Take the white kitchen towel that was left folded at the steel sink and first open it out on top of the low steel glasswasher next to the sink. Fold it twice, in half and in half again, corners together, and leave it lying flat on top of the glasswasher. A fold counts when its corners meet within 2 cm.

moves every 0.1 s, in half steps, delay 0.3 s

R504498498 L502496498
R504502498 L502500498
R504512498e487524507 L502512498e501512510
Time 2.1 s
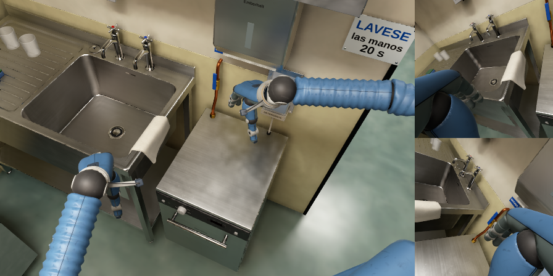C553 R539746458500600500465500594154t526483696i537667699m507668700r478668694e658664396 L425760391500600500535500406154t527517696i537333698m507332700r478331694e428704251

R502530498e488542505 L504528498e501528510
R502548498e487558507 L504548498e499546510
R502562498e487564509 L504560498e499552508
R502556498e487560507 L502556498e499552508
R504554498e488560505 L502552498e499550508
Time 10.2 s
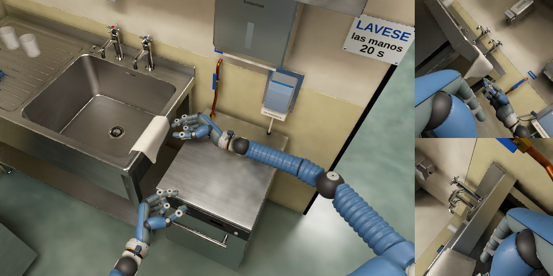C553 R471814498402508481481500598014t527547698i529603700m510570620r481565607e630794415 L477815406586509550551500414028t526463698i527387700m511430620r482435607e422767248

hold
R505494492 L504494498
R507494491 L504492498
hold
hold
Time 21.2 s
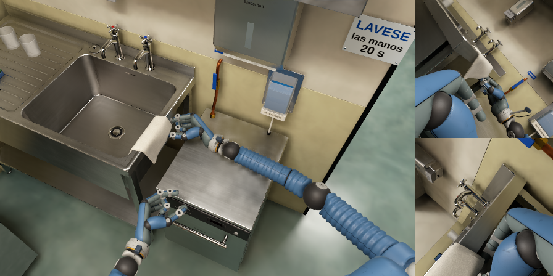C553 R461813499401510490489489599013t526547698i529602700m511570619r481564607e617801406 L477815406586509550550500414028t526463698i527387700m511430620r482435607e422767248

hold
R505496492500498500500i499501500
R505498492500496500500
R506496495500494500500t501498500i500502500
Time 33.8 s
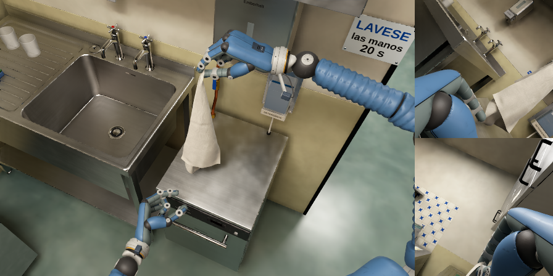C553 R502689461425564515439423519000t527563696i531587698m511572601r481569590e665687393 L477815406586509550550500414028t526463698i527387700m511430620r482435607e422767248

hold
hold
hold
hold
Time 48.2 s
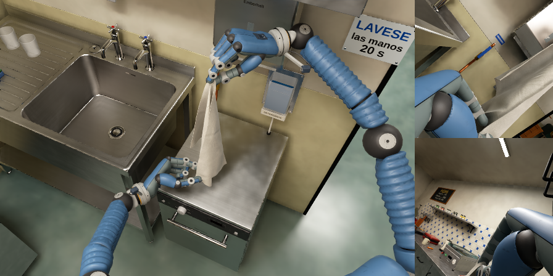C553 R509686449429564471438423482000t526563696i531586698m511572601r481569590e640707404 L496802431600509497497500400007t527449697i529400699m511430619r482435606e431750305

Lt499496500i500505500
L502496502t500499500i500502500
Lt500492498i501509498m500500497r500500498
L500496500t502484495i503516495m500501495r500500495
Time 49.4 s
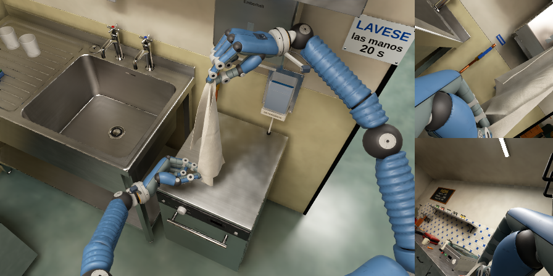C553 R509686449429564471438423482000t526563696i531586698m511572601r481569590e640707404 L495802432600509497497500400000t527437696i530413698m511430609r482435596e431751306

Lm500499497r499498497
Lm500498497r499498498
hold
Le499522506
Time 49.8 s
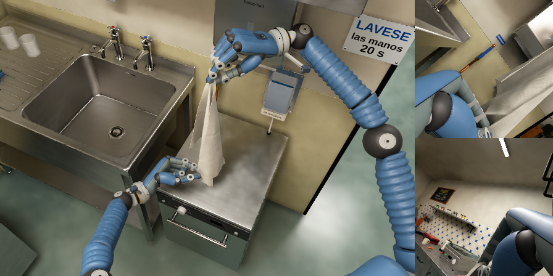C553 R509686449429564471438423482000t526563696i531586698m511572601r481569590e640707404 L495802432600509497497500400000t527437696i530413698m511429603r482433591e431751306

Le494540499
Le491552493
Le491554491
L502496498e493552493
Le493552489
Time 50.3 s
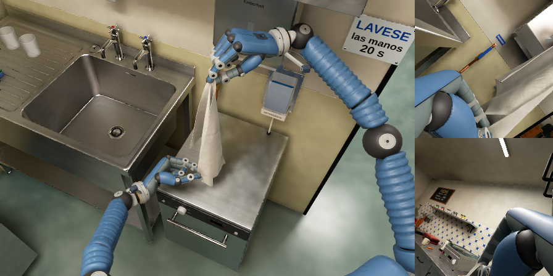C553 R509686449429564471438423483000t526563696i531586698m511572601r481569590e639707404 L495802432600509497497500400000t527437696i530413698m511428601r481431590e430753305

Le495552494
Le495550494
Le499552494
Re474516502 Le498552496
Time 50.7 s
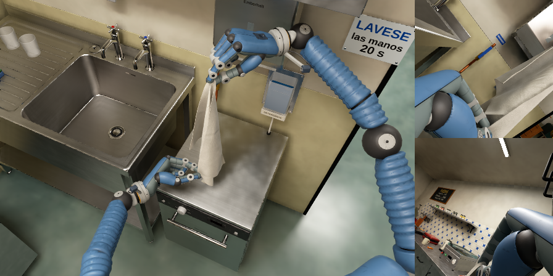C553 R509686449429564471438423483000t526563696i531586698m511572601r481569590e639707404 L495802432600509497497499400000t527437696i530413698m511428601r481431590e428760302

Le500552496
Le502552498
Le504552502
R504500498500504500500 L501490494502496502500e499540488
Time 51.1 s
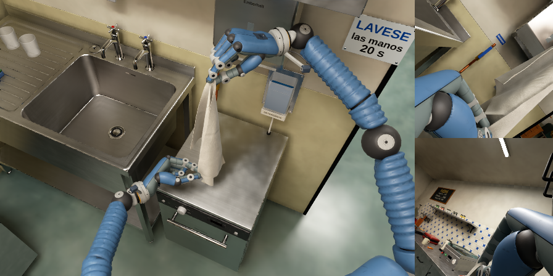C553 R509686449429564471438424483000t526563696i531586698m511572601r481569590e639707404 L495802432600509497497499400000t527437696i530413698m511428601r481431590e427768299

R505504510502512502500 L491466483505488510500e489506463
R506510521502522502500 L483442468508480519500
R510514527502530502500 L475420460512474525500
R510514529504534502500 L474414454513472531500
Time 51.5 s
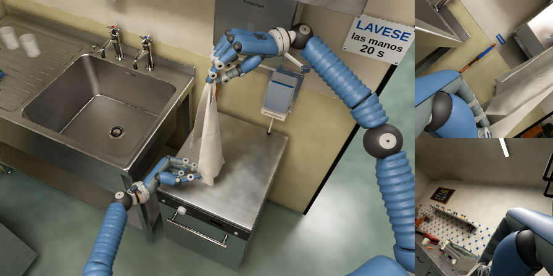C553 R509686449429564471438423483000t526563696i531586698m511572601r481569590e640706404 L495802432599510497497500400000t527437696i530413698m511428601r481431590e427775296

R507518533504536502500 L472414453515472531500
R505520535506536503500 L472412455515472531500
R505522537504536502500 L472414455515474531500
R505520537506536503500 L474414456513474531500e501468420
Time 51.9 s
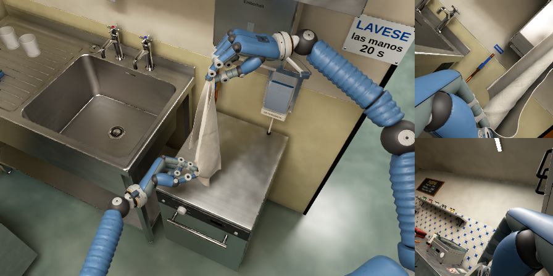C553 R509689455425564484436423493000t526563696i531586698m511572601r481569590e658700403 L490790426596525515513507401000t527437696i530413698m511428601r481431590e422766275

R505518533504534502500 L477422460512476529500e502482428
R504514528504530502500 L481430466510478527500e503492442
R502516528504528502500 L482440470508480525500e504492454
R500516528504526500500 L484444477506482523500e505486464
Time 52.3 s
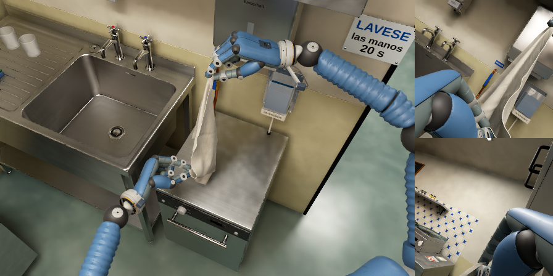C553 R509693461422563499437423503000t526563696i531586698m511572601r481569590e666698402 L485779421587538532526518405000t527437696i530413698m511428601r481431590e422760261

R499518530504526500500 L486448479506482523500
R497518530504526500500 L486450481506480523500
R497518530504526500500t502516495 L486448481504478524500
R495520532504526500500 L485452485502476524500
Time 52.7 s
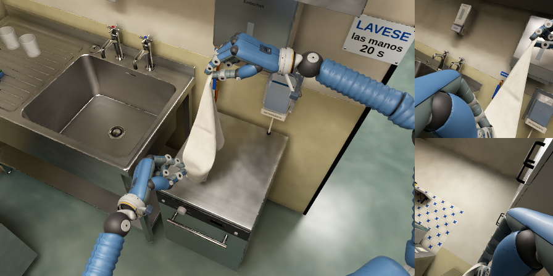C553 R509696468423562515439422514000t526563696i531586698m511572601r481569590e671695400 L480768416574549546536529411000t527437696i530413698m511428601r481431590e423757248

R493524538504528500500 L483452489502474526500
R488530543504532500500 L479452492502472528500
R486534545504534500500 L476452496499470530500
R484536545504534500500 L476456500497468532500
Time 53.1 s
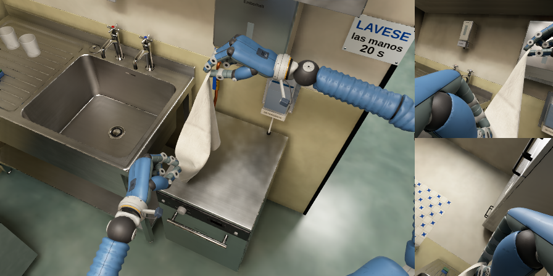C553 R508699474426562526442421521000t526564696i531587699m511572601r481569590e671694399 L476761414561557556543536417000t527437696i530413698m511428601r481431590e423756244

R484536549504534500500 L476458502495468532500
R482538551502534500500 L477460506495468532500
R480538550502534500500 L475464506495466530500
R480538550504534500500e416506493 L477464508495466530500
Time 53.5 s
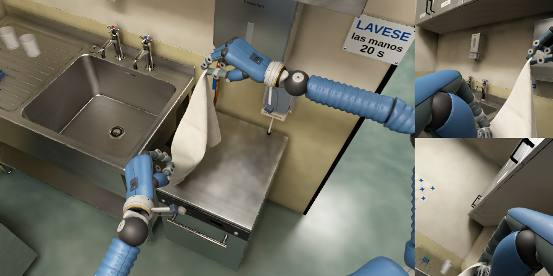C553 R505705483432561541447421530000t526564696i531587699m511572601r481569590e667693398 L470754413539565565551544426000t527436696i530413698m511428601r481431590e424753245

R480538548504534498500e410510494 L477464508495466530500
R480538550504534498500e402514492 L477464508493468532500
R480538550504534500500 L477466508493466532500
R478538550504534500500 L477468510493466532500
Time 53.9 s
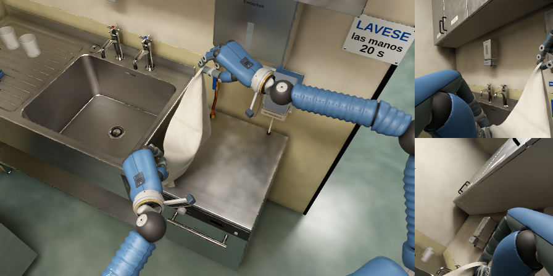C553 R502713493441560554454420539000t526564696i531587699m511572601r481569590e656692396 L464748414513571569557552436000t527436696i530413698m511428601r481431590e424745251

R478538550504534500500 L477468510493466532500
R477538552504534498500 L477468512493466532500
R477538552506536499500 L477468510493466532500
R478536550506536501500 L477470512493464532500
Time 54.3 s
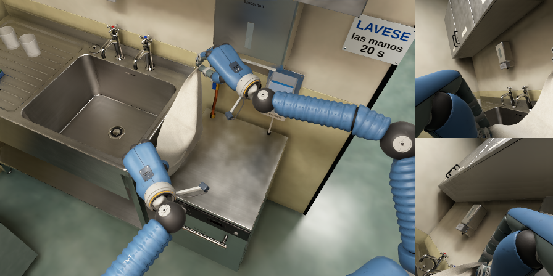C553 R499720503453560565463420546000t526564696i531587699m511572601r481569590e642693394 L457742416487573568559561446000t527436696i530413698m511428601r481431590e426734261

R478536550506536501500 L475470512493464532500
R478534548506534501500 L477474512493466530500
R485524533504524500500 L485480509494476522500
R493512513
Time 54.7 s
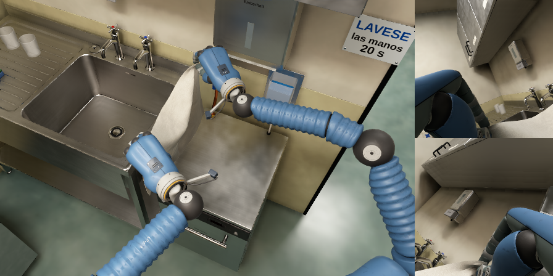C553 R495728515470559575473419552000t526564696i531587699m511572601r481569590e619703391 L450735418458568559556571458000t527436696i530413698m511428601r481431590e432720277

hold
L504496496498498502500
hold
hold
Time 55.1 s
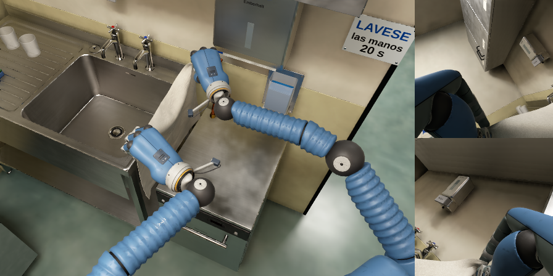C553 R493733521480558579480419555000t526564696i531587699m511572601r481569590e609712391 L446732419443564551553576463000t527436696i530413698m511428601r481431590e436714283

hold
L502498500
R504494498
R504492498
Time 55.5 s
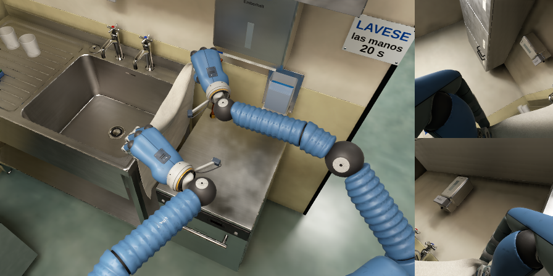C553 R493732521480557579480418554000t526564696i531587699m511572601r481569590e609712391 L446732418442564550553576463000t527436696i530413698m511428601r481431590e437714284

L504498500
R504496498
hold
L502496498
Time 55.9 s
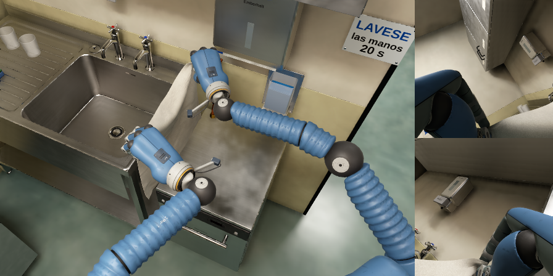C553 R493732521480557579480418554000t526564696i531587699m511572601r481569590e609712391 L446732419442564550553576463000t527436696i530413698m511428601r481431590e437714284

hold
hold
hold
hold
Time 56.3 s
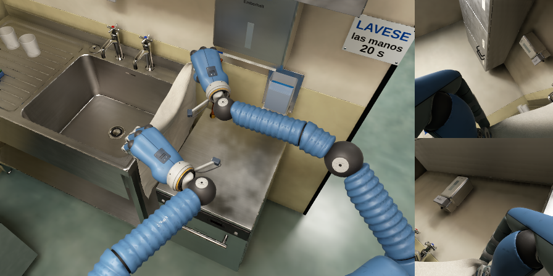C553 R493732521480557579480418554000t526564696i531587699m511572601r481569590e609712391 L446733419442564550553576463000t526437696i531414698m511428601r481431590e437714284

hold
hold
hold
hold
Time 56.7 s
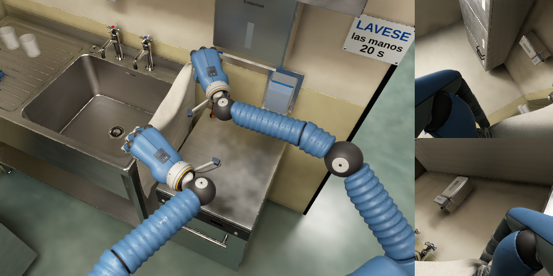C553 R493732521480557579480418554000t526564696i531587699m511572601r481569590e609712391 L446733419442564550553576463000t526437696i531414698m511428601r481431590e437714284

hold
hold
hold
hold
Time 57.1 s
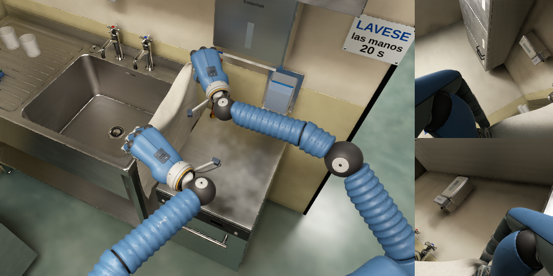C553 R493732521480557579480418554000t526564696i531587699m511572601r481569590e609712391 L446733419442564550553576463000t526437696i531414698m511428601r481431590e437714284

hold
hold
hold
hold
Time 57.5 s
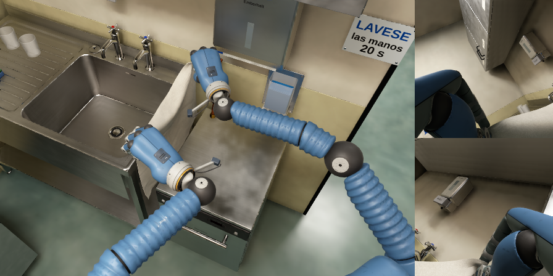C553 R493732521480557579480418554000t526564696i531587699m511572601r481569590e609712391 L446733419442564550553576463000t526437696i531414698m511428601r481431590e437714284

hold
hold
hold
hold
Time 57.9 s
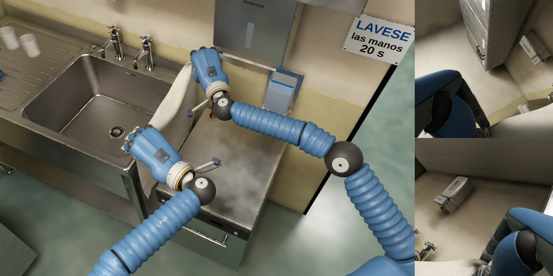C553 R493732521480557579480418554000t526564696i531587699m511572601r481569590e609712391 L446733419442564550553576463000t526437696i531414698m511428601r481431590e437714284

hold
hold
hold
hold
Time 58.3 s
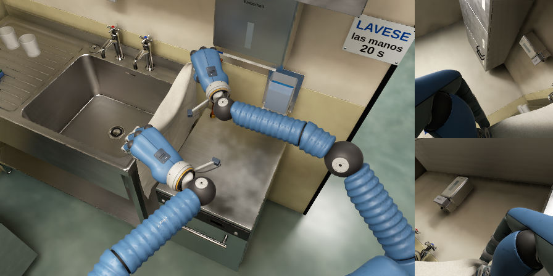C553 R493732521480557579480418554000t526564696i531587699m511572601r481569590e609712391 L446733419442564550553576463000t526437696i531414698m511428601r481431590e437714284

hold
R514522495506508499500 L514518497500498502500
R524546496510516499500 L526540496
R532570497510520497500 L538562497
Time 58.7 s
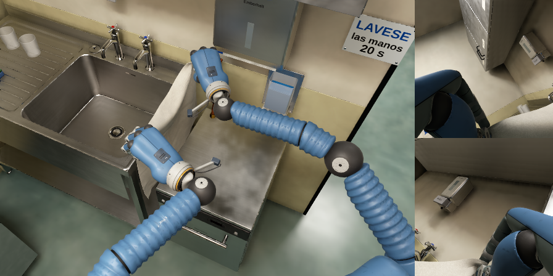C553 R493732521480557579480418554000t526564696i531587699m511572601r481569590e609712391 L446733419442564550553576463000t526437696i531414698m511428601r481431590e437714284

R540574505508518497500 L544566502498496500500e518490548
R549572510504516496500 L550566506e534466551
R557570513502512496500 L555564509494496497500e550444554
R563568509500510498500 L560564505e560434553
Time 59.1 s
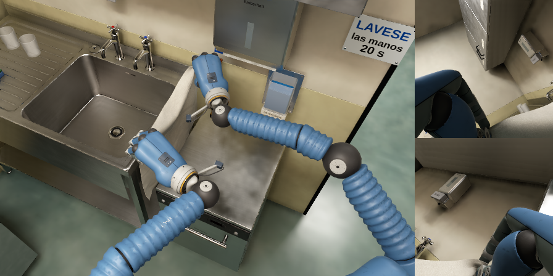C553 R496740521487553583484416551000t527564696i531587699m511572601r481569590e606715391 L450740419442564550553577464000t526437696i531414698m511428601r481431590e438714289

R566566506500508498500e518518526 L562562501492498495500e568432554
R569566496498506498500e528508526 L567564492493498493500e574432552
R573566490496504496500 L571562486491498493500e582432553
R578566483 L576564478491498491500e592432554
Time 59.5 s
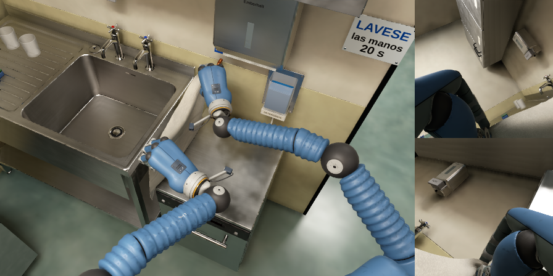C553 R504751523492551585486415550000t527564696i531587699m511572601r481569590e608716392 L458751420441565549554576464000t526437696i531413698m511428601r481431590e444706295

R582566477494500496500 L583564473491498491500e596434554
R585568471494498497500 L583562469491496491500e592448556
R587566471494498497500 L585564467489496491500e579468561
R585568469494498497500 L585564469489498491500e583472559
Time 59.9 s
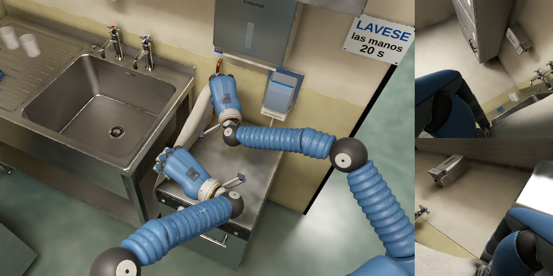C553 R518764521494552585486415550000t527564696i531587699m511572601r481569590e617712396 L471765417444569546557573461000t526437696i531414698m511428601r481431590e462691305

R585568471494500496500 L585566469489498489500e575482561
R585566471492500497500 L585564469489498489500e571492562
R585566471492500497500 L587564469489498489500e581490559
R587566471494498497500 L585564469489498491500e581496561
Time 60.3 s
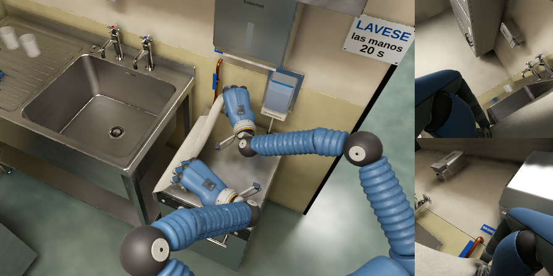C553 R530775516493553585484416551000t527564696i531587699m511572601r481569590e624708398 L484775412446573542561569460000t526437696i531414698m511428601r481431590e474686313

R587568469494498496500 L587566469489498491500
R587568469 L585566469489498491500
R585568471494500497500 L585566469489500489500e582508555
R583568471494498497500 L585566469491500489500e584508551
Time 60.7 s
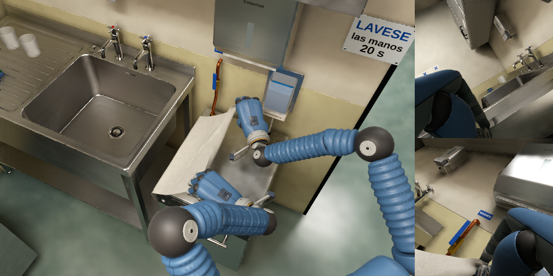C553 R544787511492555583482417553000t527564696i531587699m511572601r481569590e633706401 L498787407450577538565563457000t526437696i531414698m511428601r481431590e489683323

R585568471494498497500 L585564469491500489500
R585568469494498497500 L585566467489498489500
R583568469494498497500 L583566469489498489500
R581564469494496497500 L581566469489498489500
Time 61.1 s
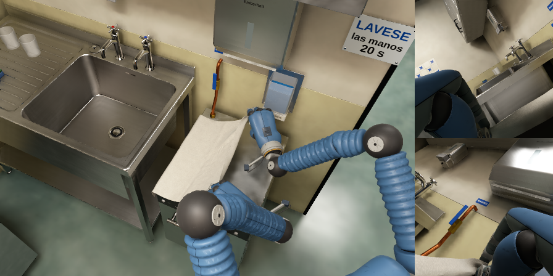C553 R560800505491557582480418554000t526564696i531587699m511572601r481569590e642707405 L515801401454582534568557455000t526437696i531414698m511428601r481431590e507684335

R581562471494494497500 L579560471491500489500e577522537
R576556474494488497500 L573554472491500491500e574518528
R570548478492482499500 L566548476493500491500
R566538482490474499500 L556540477493498491500
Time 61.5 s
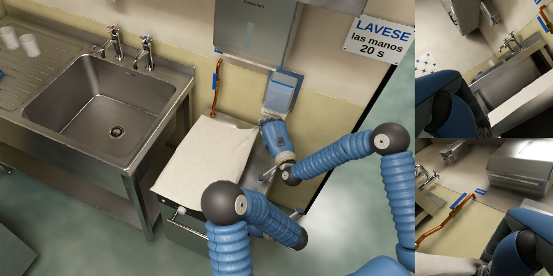C553 R574812500489559580477420555000t526564696i531587699m511572601r481569590e649710408 L529813395457586529572551453000t526437696i531414698m511428601r481431590e520690344

R557532485488466501500 L548534480493498489500
R555526487486460501500e616504506 L544528482495498490500
R553524488486458503500 L542526481495498492500
R553522486484456503500 L542526481495498492500
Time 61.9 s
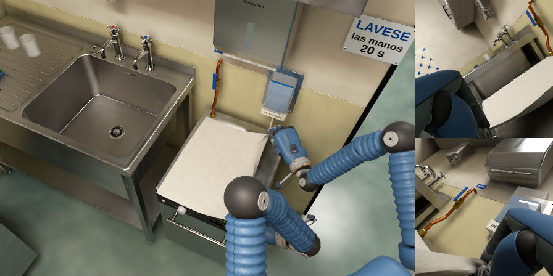C553 R585820496481561577472422555000t526564696i531587699m511572601r481569590e658711410 L540821391460588526574548452000t526437696i531414698m511428601r481431590e529693347

R553524486484456503500 L540524481495498492500
R553522488486456503500 L538524483495498492500e510526521
R549522490486460503500 L536522483497498494500e510526521
R537516493490472501500 L527516488496498496500
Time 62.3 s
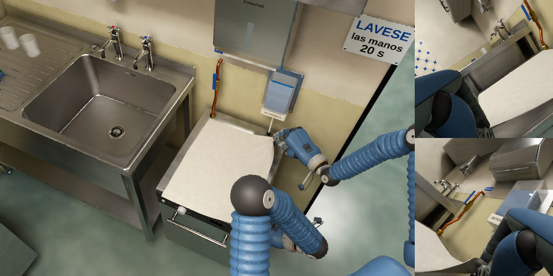C553 R593826493460567563457426552000t526564696i531587699m511572601r481569590e683711410 L549827388465591522577542452000t526437696i531414698m511428601r481431590e534697351

R520508496
hold
hold
L498498496500502498500
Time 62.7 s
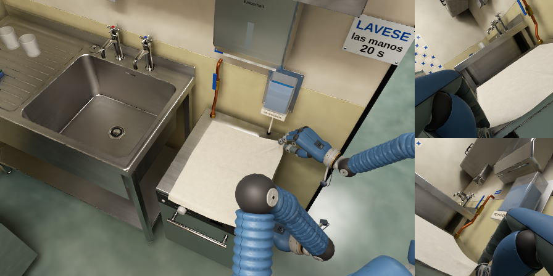C553 R600830491448570549448429547000t526564696i531587699m511572601r481569590e695714409 L555831385467592520579539452000t526437696i531414698m511428601r481431590e536700353

hold
hold
hold
hold
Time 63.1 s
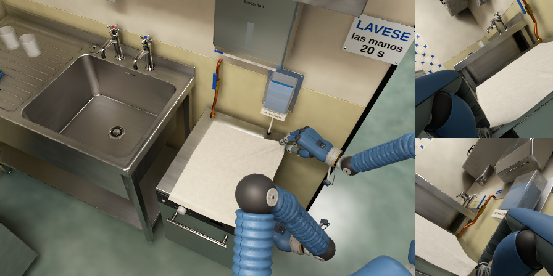C553 R601830491447571547447429547000t526564696i531587699m511572601r481569590e696715409 L555831385468593520579538452000t526437696i531414698m511428601r481431590e536700354

R496496498
R494496497 L496496498
R494496497
L496498498
hold
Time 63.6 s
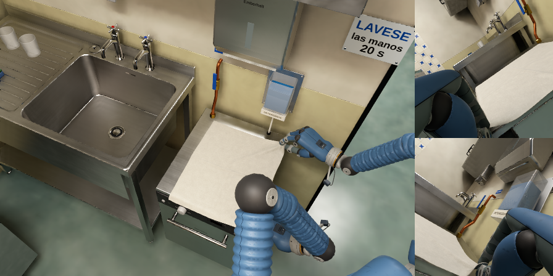C553 R601830491447571547447429547000t526564696i531587699m511572601r481569590e696715409 L555831385468593520579538451000t526437696i531413698m511428601r481431590e536700354

L498498496
hold
hold
hold
R498496498 Lt502485495
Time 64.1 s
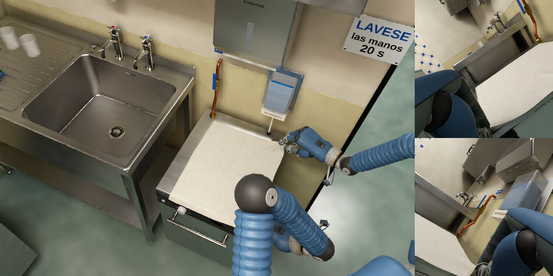C553 R600830491447571547447429547000t526564696i531587699m511572601r481569590e696715409 L555831385468593520579538451000t526437696i531414698m511428601r481431590e536700353

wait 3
Li502514495
hold
R504494496 L502498496
R509492493 L506498495
R509492493t502512496i502488496m500500503r500499502 L508498495t502489496i502510496m500501503r500501503
Rt501501499i500498499m500500506r500496509 Lt501499500i500500499m500499507r501502508
Rt501492501i499507501m500500510r500498511 Lt500507502i499492502m500502513r501504515
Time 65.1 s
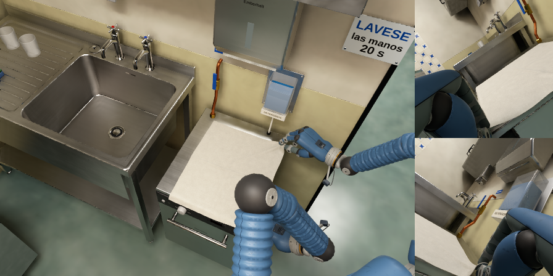C553 R600830491447571547447429547000t526564696i531587699m511572601r481569590e696715409 L555831385468593520579538452000t526437696i531414698m511428601r481431590e536700353

Rt500490502i498509502m500499514r500499509 Lt500509502i498490502m500501509
Rt500491502i498509502r500499508 Lt500509502m500500505r500501507
Rt500496501i500503500m500499506 Lt500504501m499500504
Rt500496501m500500502r500499503 Lt500501500m499500504r500500501
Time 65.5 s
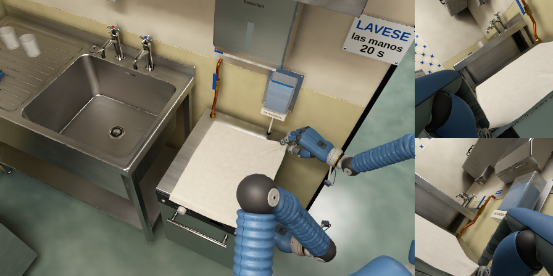C553 R601830490447571547447429547000t527559697i530591699m511571610r481566600e697714409 L556831384468593520579538452000t527441697i530409699m511430612r482435602e537700353

Rt500496501 Li500501500m500500503
Rt500495501 Li500501500m500500503
L498496498
Rt500494501
